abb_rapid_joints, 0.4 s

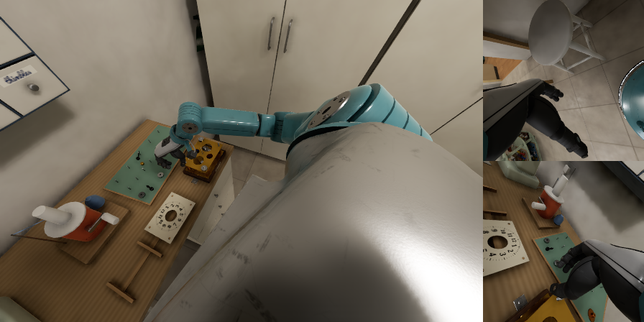R joints 33 42 -36 110 47 -67 5, 481 -187 869, 0 0 -100, 80 60 0, 34, tips 15 22 125, 24 71 125, 6 71 125. L joints -17 37 -34 102 7 -83 80, 103 306 611, -63 -10 -77, -52 -69 51, 96, tips 15 12 123, 21 -106 124, 4 -106 125. Torso joints 319. Base. Camera 104 -59 1362, 31 -46 -83, -83 -56 0
T_ROB_R: MoveAbsJ [32.7,41.6,-36.2,110.4,46.7,-66.8,5.1], vmax, fine, tool0;
T_ROB_R: g_MoveTo 33.8;
T_ROB_R: Set_thumb [14.7,22.2,124.5];
T_ROB_R: Set_index [23.7,70.9,125.2];
T_ROB_R: Set_middle [6.3,71.0,125.0];
T_ROB_L: MoveAbsJ [-17.0,36.5,-34.4,101.5,7.2,-83.1,80.2], vmax, fine, tool0;
T_ROB_L: g_MoveTo 96.0;
T_ROB_L: Set_thumb [15.2,11.9,123.1];
T_ROB_L: Set_index [21.2,-105.6,124.2];
T_ROB_L: Set_middle [4.1,-106.2,125.3];
Set_torso [319.2];
Set_base [0.0,0.0,0.0];

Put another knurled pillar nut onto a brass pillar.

T_ROB_R: MoveAbsJ [41.6,26.9,-41.3,87.7,40.8,-61.8,1.3], vmax, fine, tool0;
T_ROB_R: Set_thumb [15.0,22.6,124.5];
T_ROB_R: Set_index [23.7,70.9,125.3];
T_ROB_R: Set_middle [6.3,70.9,125.1];
Set_base [0.2,-0.1,0.0];
